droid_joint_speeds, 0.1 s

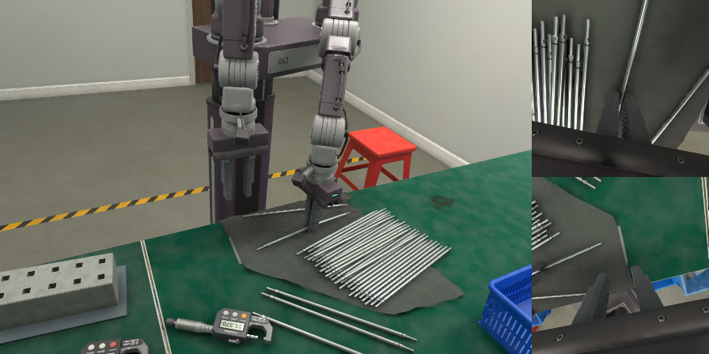R joints 36 50 123 6 6 -23, 306 -364 907, 0 1 -100, -32 -95 -1, 33. L joints -49 101 31 0 48 -49, 376 -180 766, 0 0 -100, -99 15 0, 7. Torso joints 792. Camera 803 -750 1358, -61 57 -55, 65 76 6

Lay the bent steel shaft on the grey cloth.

[0.33, 0.60, 0.14, -1.15, -0.74, 0.82, 0.73, 0.00, -0.02, 0.03, 0.00, -0.02, -0.01, 0.80, -0.001]
